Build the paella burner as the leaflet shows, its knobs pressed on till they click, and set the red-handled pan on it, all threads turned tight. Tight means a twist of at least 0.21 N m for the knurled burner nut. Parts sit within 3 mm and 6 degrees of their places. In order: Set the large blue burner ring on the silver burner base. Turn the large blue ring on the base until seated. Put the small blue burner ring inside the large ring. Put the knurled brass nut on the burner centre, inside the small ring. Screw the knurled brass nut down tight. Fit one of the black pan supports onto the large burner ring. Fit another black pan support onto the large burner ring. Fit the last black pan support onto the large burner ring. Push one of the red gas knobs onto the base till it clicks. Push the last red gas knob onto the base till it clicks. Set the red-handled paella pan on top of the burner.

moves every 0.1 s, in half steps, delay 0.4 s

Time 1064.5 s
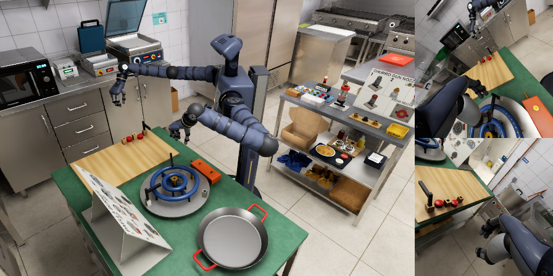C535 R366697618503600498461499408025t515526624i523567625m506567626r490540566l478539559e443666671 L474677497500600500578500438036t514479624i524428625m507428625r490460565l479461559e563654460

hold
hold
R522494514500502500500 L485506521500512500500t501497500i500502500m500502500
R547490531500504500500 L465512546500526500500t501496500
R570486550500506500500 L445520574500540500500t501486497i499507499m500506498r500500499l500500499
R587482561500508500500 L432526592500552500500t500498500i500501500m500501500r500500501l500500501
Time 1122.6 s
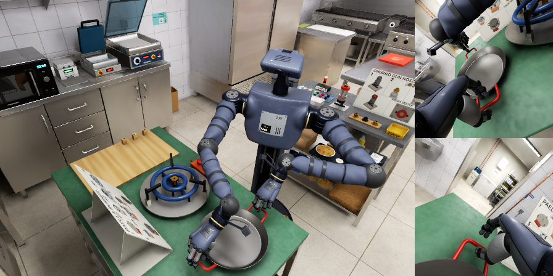C535 R498721376478595478432469434027t515526624i523568625m507568625r490540566l479539560e504678481 L563721440500600500572500569028t514474624i524432625m506431625r490460566l479460559e659668434

R498500501
Rt500505500i500496500m500496500 Lt501497500i500504500m500504500
Ri500495500m500495500 Lt501496500
Rt500505500i500495500m500495500 Li500505500m500504500
Rt500504500i500495500m500495500 Lt500497500i500505500m500505500
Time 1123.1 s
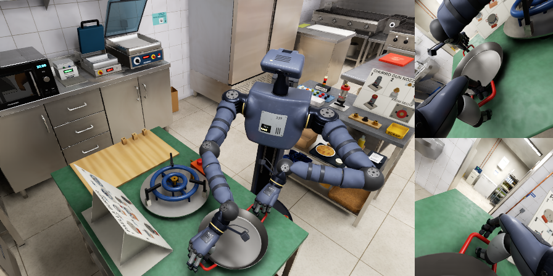C535 R498727376478595478432469434027t515526624i523568625m507568625r490540566l479539560e506680481 L563727439500600500572501569028t514474624i524432625m506431625r490460566l479460559e659672435

Rt500504500i500495500m500495500 Lt500497500i500505500
Rt500504500i500495500m500495500 Li500505500m500505500
Rt500504500i500495500m500495500 Lt500497500i500505500m500505500
Rt500504500i500495500m500495500 Li500505500m500505500
Rt500504500i500494500m500495500 Lt500497500i500505500m500505500
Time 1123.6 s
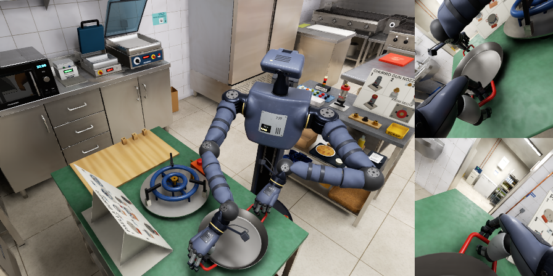C535 R498727376478595478432469434014t515532624i523561626m507561625r490540566l479539560e506680481 L563727439500600499572501570017t515470624i524438625m506437625r490460566l479460559e659672435

Rt500505500i500494500m500495500 Lt500497500i500505500m500505500
Rt500505500m500496500 Lt500497501i500505500m500505500
Rt500505500 Lt500497501i500503500m500504500
Rt500505498i499495498m499498499r500500499l500500499 Lt500496500i499501499
Rt501512495i498491497m499495497r500500497l500500497 Lt500494500
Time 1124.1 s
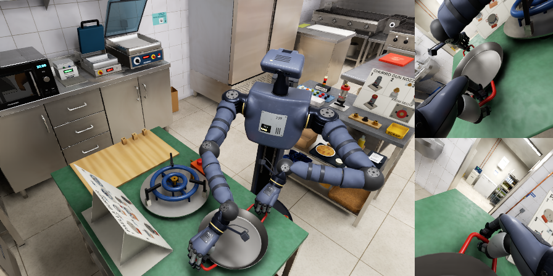C535 R498727376478595478432469434000t515538624i524553626m507553625r490540566l479539560e506680481 L563727439500600499572501570005t515465624i524446626m506446625r490460566l479460559e659672435

Rt502517492i497490495m499493495 Lt500496500i499503499
Rt502516493i497491496r500500497l501500497 Lt500494498i499506499m500503499
R503496501t501516494i497490496m500494497r500500497l501500497 L500496500t501489495i498509497m499506497r500500497l500500498
R501482502 L500484500t501484493i497511496m499508496
R500468500r500500497l500500498 L499470503r500500497l500500497
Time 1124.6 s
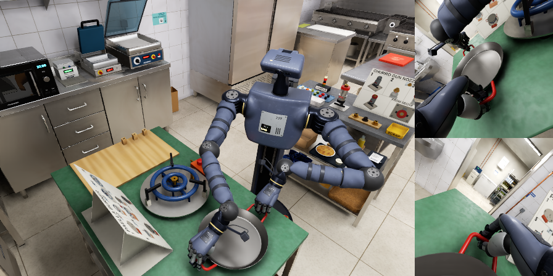C535 R498727376478595478431469434000t515541624i524551626m506549624r490540564l479539558e506680481 L563727439500600500572500570000t515461625i524447625m506449625r490460566l479460559e659672435

R500456500r500500497l500500498 L499458503t501483494r500500497
R501452502l500500498 L499456503t501484494i498510496r500500497l501499498
R501458502i498492497r500501497l500501498 L501458502r500500497l501499498
R501468502 L501466502r500500497l500499498
R501482502 L501480502
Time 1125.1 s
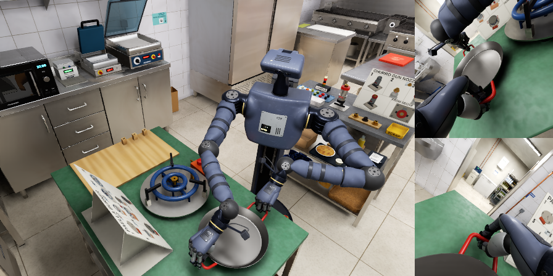C535 R498722376478595478431469434000t515540624i524550625m507547623r490540560l479539554e505678481 L563722439500600500572501570000t515459624i523449626m506452624r490460562l479460556e659670434

R501492502 Lr500499497l500500498
R501496502500498500500r500501499l500501499
Ll500499498
hold
Rr499502499 Lr499499499l500499499
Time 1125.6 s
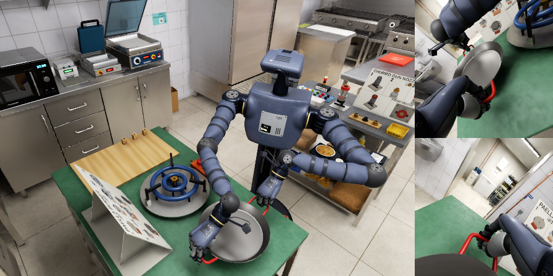C535 R498716376478595478431469434000t516540624i525550626m507547623r490541557l479540552e504676481 L563715439500600500572501570000t516459624i524449626m506452624r490460559l479459554e659667434

hold
R495490510500506500500 L509492495500508500500
R486480527500520500500e488488503 L524480481500520500500e544478511
R481470539500528500500 L535470469500528500500e564472517
R483464545500530500500i496490496 L539466465498532501500e564472522
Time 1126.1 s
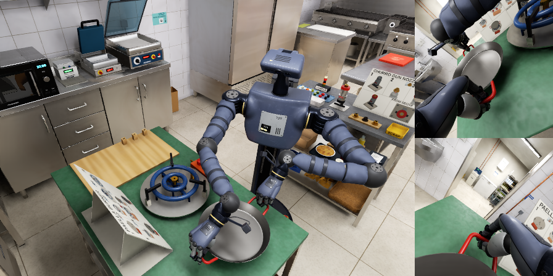C535 R498716376478595478432469434000t516540624i525550626m507547623r490542556l478541551e503676481 L563715439500600500572501570000t516459624i524449626m506452624r490458556l478458551e659667434

R484464547500532500500 L537466461498534501500
R485468549500534500500 L534468459500534500500
R488466549500534500500 L531466458500534500500
R491466552500532500500 L528468457500532500500
R494466552500532500500 L524466458498532501500
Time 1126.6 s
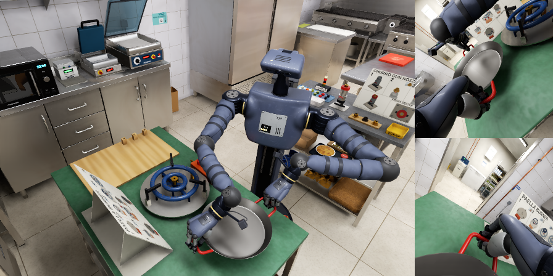C535 R494710384474595483419469450000t516541624i524551626m507547623r490543556l478541551e500674482 L571710432500600499585501553000t516459624i524449626m506453624r490458556l478458551e671662437

R497466553500532500500 L521466457498534501500
R499470549500530500500 L517470459500532500500
R503476540500524500500 L513476467500526500500
R506478534502520499500e496472498 L508480474499520498500
R508478533502518499500e488424496 L507480473499520498500
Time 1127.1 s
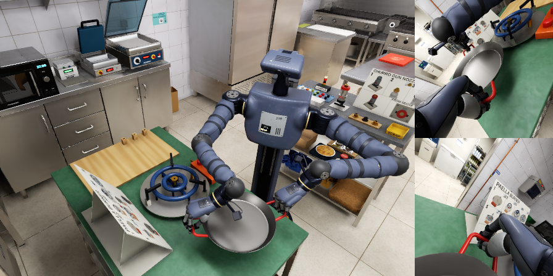C535 R491702398470595491408469477000t516541624i524551626m507547623r490543556l478541551e498672483 L578702421499600499597501524000t516459624i524449626m506453624r490458556l478458551e680658442

R509474541500524500500e489382497 L505476466499524498500e491498493
R510470552500530500500e501372502 L504470460498530501500e473494481
R513468553502532499500e515390502 L503470458500530500500e465492484
R513472546502528499500e523414503 L502474464499528498500
R508480528502516499500e515448502 L499482479499518498500
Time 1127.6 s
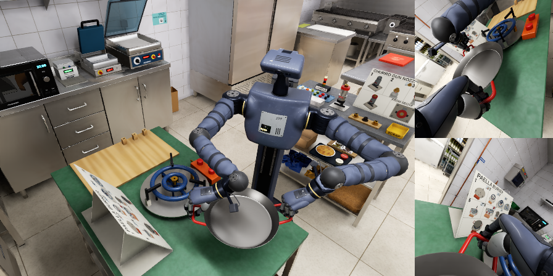C535 R491696410469595498405469500000t516541624i524551626m507547623r490543556l478541551e495657483 L582695410499600499600501499000t516460624i524450625m506453624r490458556l478458551e678657440

R504490511501506497500
L499496503
hold
hold
hold
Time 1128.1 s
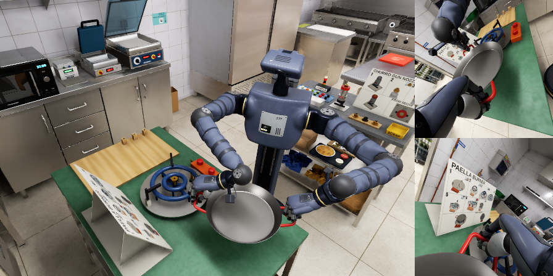C535 R493691419469595504407468518000t516541624i523551626m507547623r490543556l478541551e497639484 L582691402499600499598501480000t516460624i524450625m506453624r490458556l478458551e671656437

B500500497
B500500488
B500500475
R498498504500500500500 L495496503 B500500462
R493498504 B500500450
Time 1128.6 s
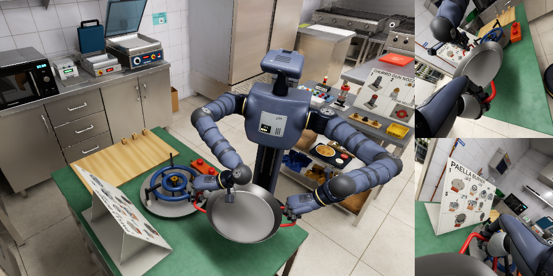C535 R493691420470595504407469519000t516541624i524551626m507547623r490543556l478541551e497639484 L582691402499600499598500480000t516460624i524450625m506453624r490458556l478458551e671656437

L493496505 B500500441
R498496504 B500500434
Lt502484494i497510496r500499500 B500500428
L500496503 B500500425
B500500424
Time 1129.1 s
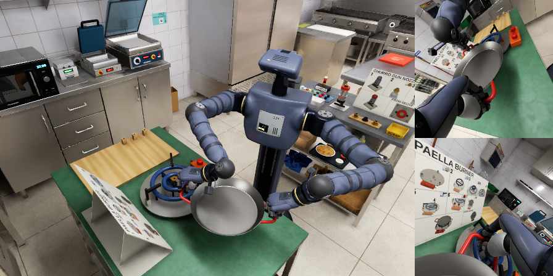C535 R477691434470595508410469531000t516541624i523551626m507547623r490543556l478541551e491639495 L563691405499600499595501468000t516460624i524450625m506453624r490458556l478458551e658656429

B500500426
B500500430
B500500437
B500500446
Rt499516494i498490496 B500500456
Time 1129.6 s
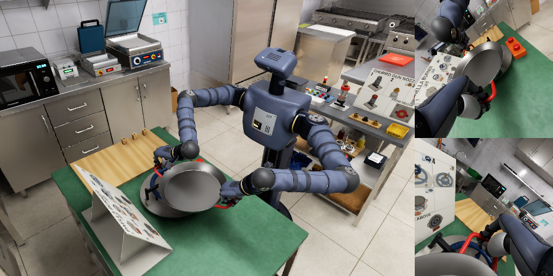C535 R447691474474595517423469556000t516541624i524551626m507547623r490543556l478541551e478639531 L520691421499600499581500441000t516460624i524449626m506453624r490457556l478458551e615656415

L504496500 B500500467
R505496498 B500500480
R506496496 B500500492
L506496496
R504496495
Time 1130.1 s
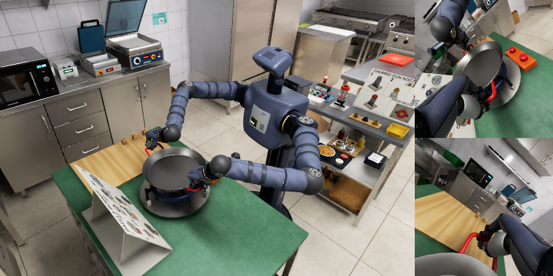C535 R435691504478595521436469570000t516541624i525550626m507547623r490543556l478541551e476639553 L497691438499600499568500427000t516460624i524450626m506453624r490457556l478458551e589656413

L502498501
hold
R501496503
hold
hold
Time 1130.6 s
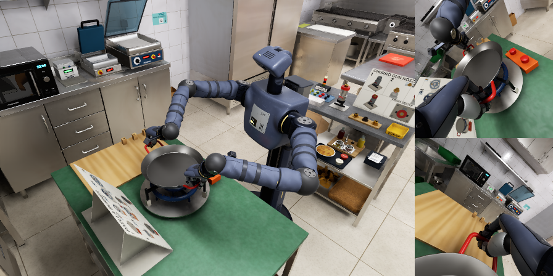C535 R435691505478595522437469571000t516541624i525550626m507547623r490543556l478541551e477639554 L496691438499600499567500426000t516460624i524450626m506453624r490457556l478458551e587656413

R504504495 L508506497
R506510490500498500500e506500492 L512512496500498500500
R506508492e506496492 L510510497
hold
hold
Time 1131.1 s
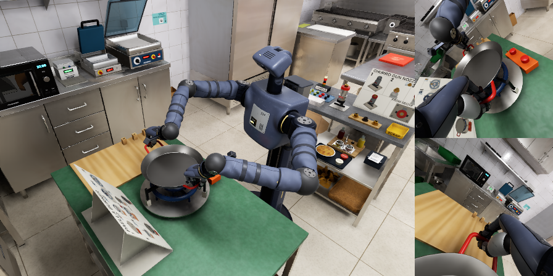C535 R435691505478595522437469571000t516541624i525550626m507547623r490543556l478541551e477639554 L496691439499600499567500426000t516460624i524450626m506453624r490457556l478458551e587656413

L501496503
Rt500517494
hold
R504496502
hold
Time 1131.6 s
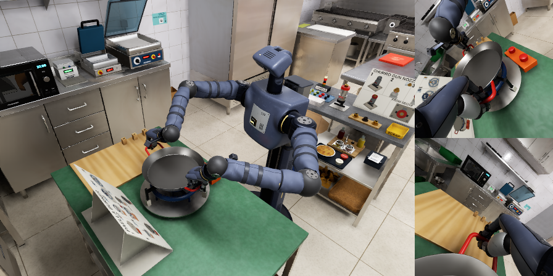C535 R435693504478595522436469571000t516541624i525550626m507547623r490543556l478541551e477639553 L497693438499600499568500426000t516460624i524450626m506453624r490457556l478458551e589657413

hold
hold
R502498501 L502498501
R502502501 L500504500499500502500
R501506503499498502500 L500508500
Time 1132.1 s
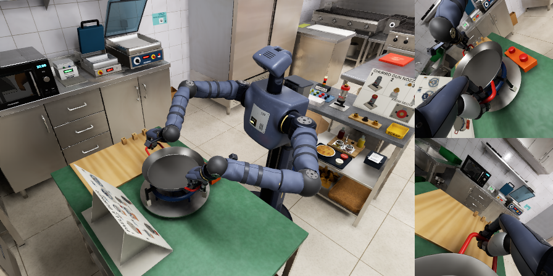C535 R435693504478595522436469571000t516541624i525550626m507547623r490543556l478541551e477639553 L497693438499600499568500426000t516460624i524449626m506453624r490457556l478458551e589657413

R501508503 L501508503
R501510503 L501506503
R501510503 L499506502
R502508501 L500508500
R502508501 L502508501
R502508501 L502508501
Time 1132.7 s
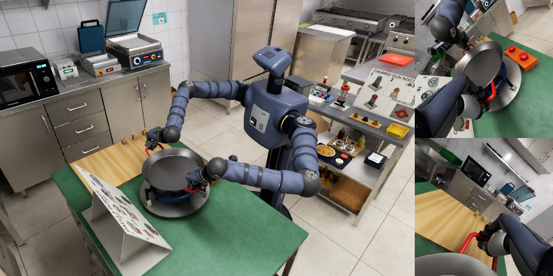C535 R435694504477595521436469570000t516541624i525550626m507547623r490543556l478541551e477640553 L497695438498600499568501426000t516460624i524449626m506453624r490457556l478458551e590658413

R501506503 L501508503
R501506503 L501506503
hold
Rt501517493
hold
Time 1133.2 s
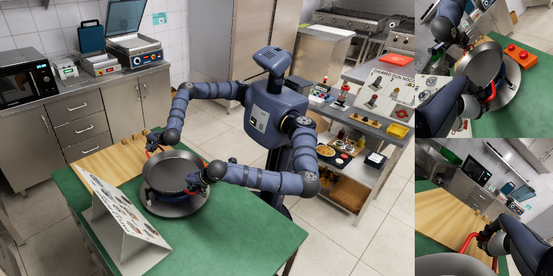C535 R435698504477595521436469570000t516541624i525550626m507547623r490543556l478541551e477642553 L497698438498600499568501426000t516460624i524449626m506453624r490457556l478458551e590659413

hold
R500500500500500500500t500511496i497494498m499497499 L502502501t501490496i498507497m500503498
Rt500503500i499499500m500499500 Lt500498499i500502499m500501499
Rt500499500i500501500m500501500 Lt500501500i500499500m500499500
Rt500498500i500501500m501503500 L500500500t500502500i500497500m500497500
Rt500497499i500502499m500504499 Lt500503500i500496500m500496500
R503500499500500500500t500496499i500506499m501507500r500499501l500500501 Lt500505500i500493500m500493500r500500501l500500501
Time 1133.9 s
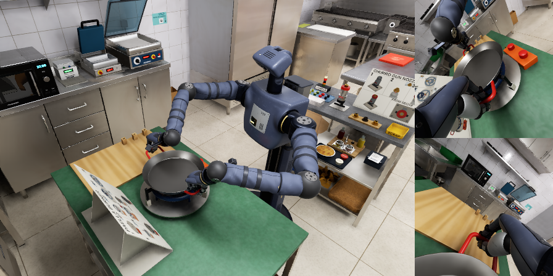C535 R435699504477595521436469570000t516541624i525551626m507547624r490543556l478541551e477643553 L497699438498600499568501426000t516460624i524450625m506453624r490457556l478458551e590660413

Rt499486499i500516499m500515501r500498504l500500503 Lt499514500i500485500m500484501r500501502l501502503
Ri500518498m500516502l500499503 Lt499512500i500486500m500484501r500502506l501503504
Rt499492500i499512499r500499507l501498505 Lt499508500m500488501r500501504l500501504
Ri499504500l500499503 Ll500500503
Ri499499500m499502500r500500504l500500503 Lr500500502l500500503
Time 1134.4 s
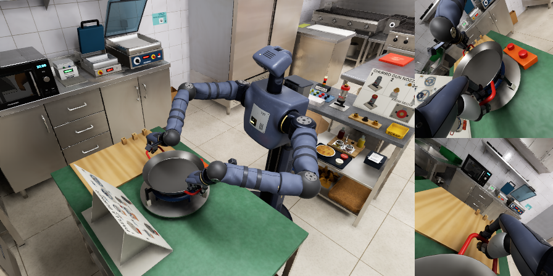C535 R435699505477595521436469570001t516536624i525553627m507552623r490543556l478541551e477643553 L497699438498600499568501426002t516463624i524445625m506448624r490457556l478458551e590660413

Rr500500502l500500502
R500492500i500499500r500500502 L500492500r500500502
R500468500l501500501 L500466500r500500502l501500501
R499440502l501500501e512450503 L502438501r500500502l501500501
R501414503e519432501 L502414501r500500502
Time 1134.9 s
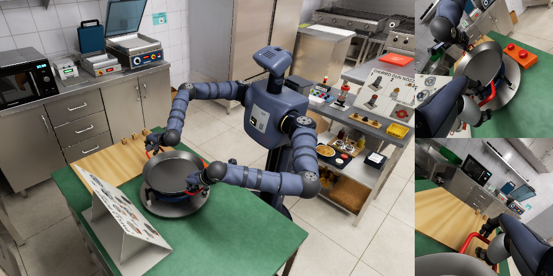C535 R435699504477595521436469570028t515525624i524569625m507568625r490541564l478540557e477643553 L497699438498600499568501426028t515475624i524431625m506432625r490459562l478460557e590660413

R504396502e520436504 L502398501l500500501
R503392499l500499501e525436502 L502392501r500501501
R500402500e527438498 L501400503
R500422500e522456498 L499422502
R500446500 L500446500
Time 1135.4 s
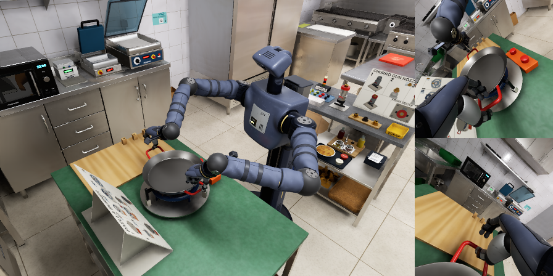C535 R435687504477595521436469570028t515525624i524568625m506568625r490541566l479540559e479634553 L497687438498600499568501426028t515475624i524431625m506432625r490459565l479461559e588656413

R500474500 L500474500
hold
hold
hold
hold
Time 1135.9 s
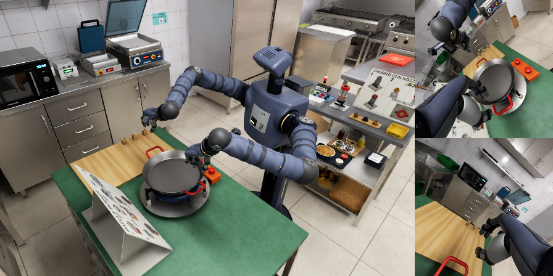C535 R436664504477595521436469571028t515525624i524568625m506568625r490541566l478539560e484621553 L497664438498600499568501426028t515475624i524431625m506432625r490460566l479461560e584646415

hold
hold
R498502499
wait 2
R501500503
hold
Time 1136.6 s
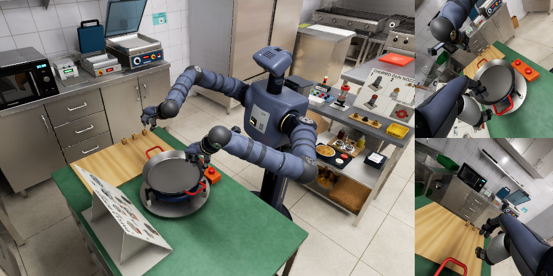C535 R436663504477595521436469570028t515525624i524568625m506568625r490541566l478539560e485621553 L497663438498600499568501426028t515475624i524431625m506432625r490460566l479461560e584645415

hold
hold
hold
hold
hold
hold
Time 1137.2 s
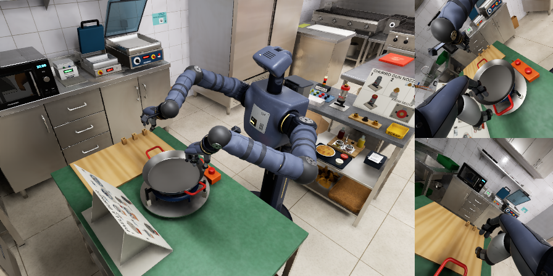C535 R435664505477595521436469570028t515525624i524568625m506568625r490541566l478539560e484621554 L497663438498600499568501426028t515475624i524431625m506432625r490460566l479461560e584645415

hold
hold
hold
hold
hold
